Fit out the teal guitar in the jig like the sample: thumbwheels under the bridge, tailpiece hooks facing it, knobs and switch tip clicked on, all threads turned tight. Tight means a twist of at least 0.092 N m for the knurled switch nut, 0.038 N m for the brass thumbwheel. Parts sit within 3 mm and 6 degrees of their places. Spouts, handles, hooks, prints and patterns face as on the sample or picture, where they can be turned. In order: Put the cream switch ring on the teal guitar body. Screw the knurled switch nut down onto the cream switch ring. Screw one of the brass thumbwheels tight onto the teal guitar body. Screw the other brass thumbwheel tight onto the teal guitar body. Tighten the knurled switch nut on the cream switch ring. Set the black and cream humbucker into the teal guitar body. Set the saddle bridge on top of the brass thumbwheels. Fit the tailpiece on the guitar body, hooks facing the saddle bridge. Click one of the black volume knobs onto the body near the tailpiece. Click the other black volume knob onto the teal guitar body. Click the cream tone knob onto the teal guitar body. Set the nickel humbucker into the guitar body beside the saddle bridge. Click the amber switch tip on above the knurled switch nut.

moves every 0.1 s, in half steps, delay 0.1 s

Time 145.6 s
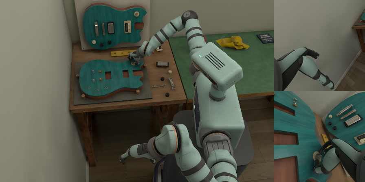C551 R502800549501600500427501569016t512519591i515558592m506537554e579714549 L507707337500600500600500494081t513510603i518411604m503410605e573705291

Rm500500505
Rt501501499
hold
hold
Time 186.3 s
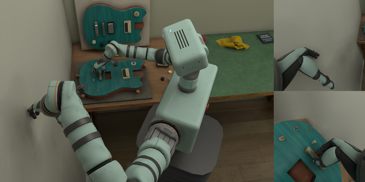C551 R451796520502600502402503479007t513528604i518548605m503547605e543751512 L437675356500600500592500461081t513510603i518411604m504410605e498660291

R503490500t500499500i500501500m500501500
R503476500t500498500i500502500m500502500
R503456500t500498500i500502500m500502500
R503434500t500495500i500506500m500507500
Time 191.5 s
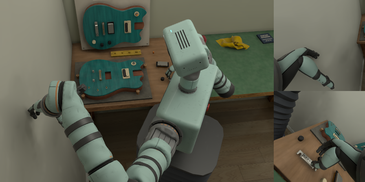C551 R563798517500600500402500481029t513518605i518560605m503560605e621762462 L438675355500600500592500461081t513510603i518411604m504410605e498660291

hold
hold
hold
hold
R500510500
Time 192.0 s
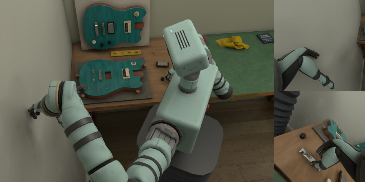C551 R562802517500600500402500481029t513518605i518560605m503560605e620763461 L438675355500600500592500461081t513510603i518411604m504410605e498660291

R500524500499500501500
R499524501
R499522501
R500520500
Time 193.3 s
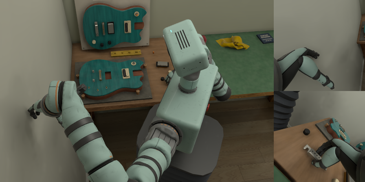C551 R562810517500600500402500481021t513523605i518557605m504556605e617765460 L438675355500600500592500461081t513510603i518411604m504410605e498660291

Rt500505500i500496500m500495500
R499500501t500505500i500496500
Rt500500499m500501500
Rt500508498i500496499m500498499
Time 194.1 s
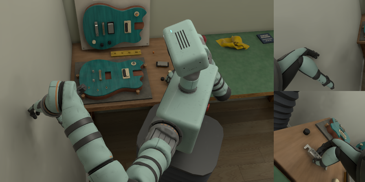C551 R562810517500600500402500481013t513527604i518553605m504553605e617765460 L438675355500600500592500461081t513510603i518411604m504410605e498660291

R500450500
R499424501
R500406500
R500396500e518480524
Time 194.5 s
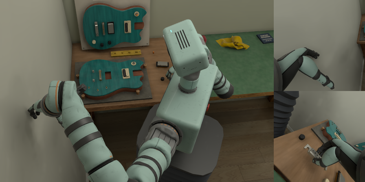C551 R562798517500600500402500481013t513527604i517553605m503553605e621762462 L438675355500600500592500461081t513510603i518411604m504410605e498660291

R500392500
R499400501
R499418501
R500452500
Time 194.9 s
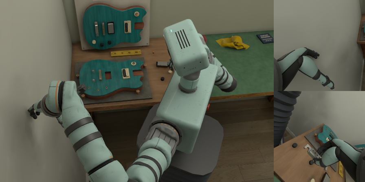C551 R562776517500600500402500481013t513527604i517553605m503553605e625757469 L438675355500600500592500461081t513510603i518411604m504410605e498660291

R500484500
R499496501
hold
hold
hold
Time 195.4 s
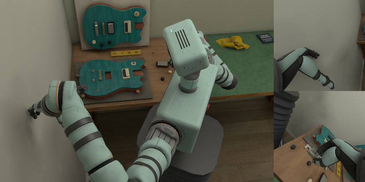C551 R562772517500600500402500481013t513527604i517553605m503553605e626756472 L438675356500600500592500461081t513510603i518411604m504410605e498660291

R497498500
R486502503
R463508506
R438516506500498500500e472516534
R412522506500496500500e460518548
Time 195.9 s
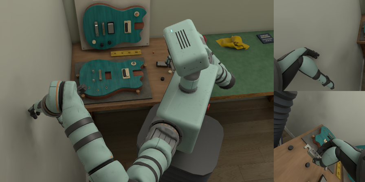C551 R557774517500600500402500481013t513527604i517553605m503553605e624757474 L438675355500600500592500461081t513510603i518411604m504410605e498660291

R388524504500494500500e445520561
R367522500501494501500e428518572
R349520490501492501500e411514581
R333516480501490501500e393510585
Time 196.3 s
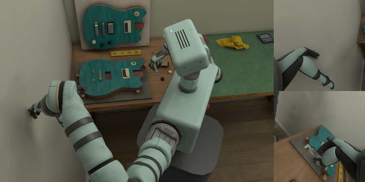C551 R531780518500600500403500476013t513527604i517553605m503553605e612761488 L438675356500600500592500461081t513510603i518411604m504410605e498660291

R326510471500490503500e376500582
R323504462500490503500e366488575
R329498456500490503500e360478564
R337494456500494503500e361466551
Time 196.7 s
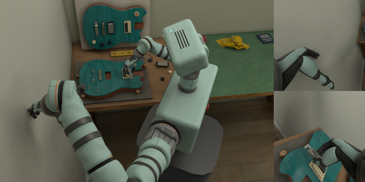C551 R492782511501600500405501468013t513527604i517553605m503553605e585761506 L437675356500600500592500461081t513510603i518411604m504410605e498660291

R349492462e367456540
R360488473500502503500e376446531
R376484492500508503500e388438524
R391476513500514503500e404430520
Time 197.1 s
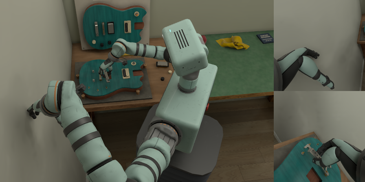C551 R460782505501600500405501468013t513527604i517553605m503553605e555751516 L437675356500600500592500461081t513510603i518411604m504410605e498660291

R408470533500516503500e419428516
R427466545500518503500e435432511
R445464550500518503500e451440507
R462466544500514503500e465452504
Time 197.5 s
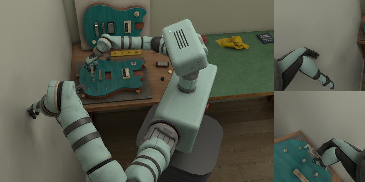C551 R440776513501600500402501480013t513527604i517553605m503553605e537735520 L437675356500600500592500461081t513510603i518411604m504410605e498660291

R476472533501510501500t501518493e476466501
R489484517501506501500e486482500
R497490506
hold
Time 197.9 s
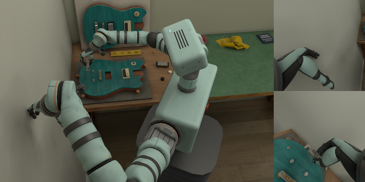C551 R435772519500600500401500486013t513527604i517553605m503553605e531728521 L437675356500600500592500461081t513510603i518411604m504410605e498660291

hold
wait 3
R506496500
hold
R504496499
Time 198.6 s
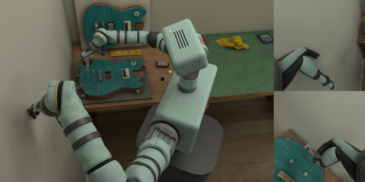C551 R436772519500600500401500486013t513527604i517553605m503553605e531727521 L437675356500600500592500461081t513510603i518411604m504410605e498660291

hold
hold
R501522499
R501548499
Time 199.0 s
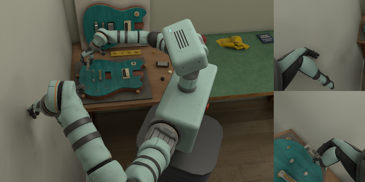C551 R436772519500600500401500486013t513527604i517553605m503553605e532727521 L437675356500600500592500461081t513510603i518411604m504410605e498660291

R503566500
R503576497
R503570497
R503554500
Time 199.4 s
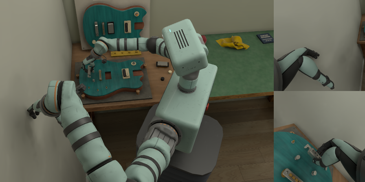C551 R436788518500600500401500486013t513527604i517553605m503553605e531734517 L437675356500600500592500461081t513510603i518411604m504410605e498660291

R503530500
hold
hold
hold
R503496500
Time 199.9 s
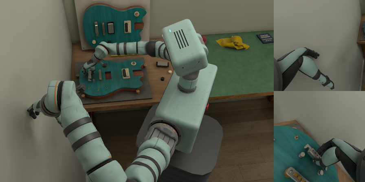C551 R436794518500600500401500486013t513527604i517553605m503553605e530738514 L437675356500600500592500461081t513510603i518411604m504410605e498660291

hold
R503498500500498500500t501524490i499485494m500491497
R504502501500492500500t501525489i499484493
R504504501501492501500m501491496
R504506501
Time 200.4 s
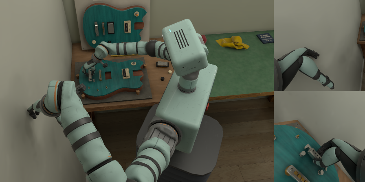C551 R436795518500600500402500483012t512528604i516553605m503553605e530738514 L437675356500600500592500461081t513510603i518411604m504410605e498660291

R503506500
R501506499
R504502499
R508498500
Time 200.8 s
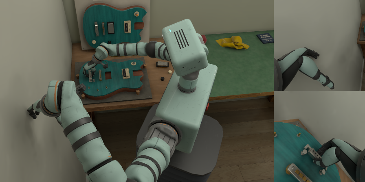C551 R436797518500600501402500482012t512528604i516552604m504553605e529739514 L437675356500600500592500461081t513510603i518411604m504410605e498660291

R511498500
R513498501
R513498501
R511498503
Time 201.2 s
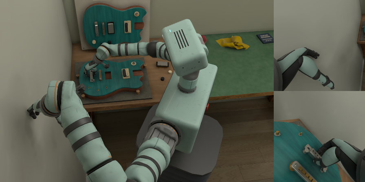C551 R438797519500600501402500482012t512528604i516553604m504553605e531739514 L437675356500600500592500461081t513510603i518411604m504410605e498660291

R511498503
R511498500
R513498501
R511498503
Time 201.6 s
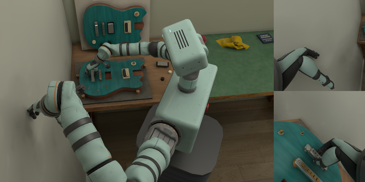C551 R440797519500600501402500482012t512528604i516553604m504553605e533740516 L437675356500600500592500461081t513510603i518411604m504410605e498660291

R508498503
R507498501
hold
hold
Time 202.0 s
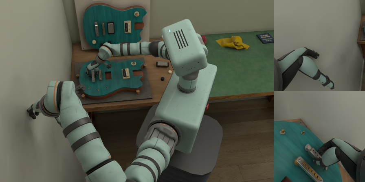C551 R441797519500600501402500482012t512529604i516554605m504554605e535740516 L437675355500600500592500461081t513510603i518411604m504410605e498660291

hold
R507496501499498499500t501512496i501491497m500494498
Rt500499500i500499500m500499500
R504494501500500500500i500501500m500501500
R506490500t500498500
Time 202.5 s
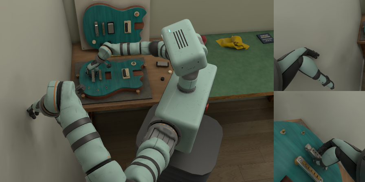C551 R441797519500600500402500481015t513528604i516556605m504555606e535739516 L437675356500600500592500461081t513510603i518411604m504410605e498660291

R506476500t500498500i499501500m500501500
R503458500500498500500t500497500i499501499m500501499
R504436499501490501500t500490500i500507500m500506499
R514428497501480501500i501507500
